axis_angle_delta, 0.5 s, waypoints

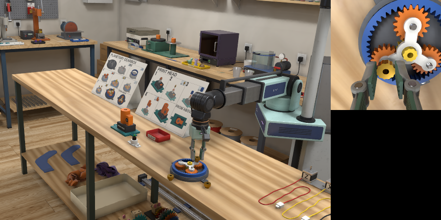R 473 564 64, 0 0 -100, 95 31 0, 24. Base. Camera 503 1917 707, 8 -94 -32, -99 -10 5

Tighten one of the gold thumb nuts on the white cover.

position: 0.0 0.0 -0.1; rotation: 0.00 0.00 -1.00 42.5; gripper: 0.0
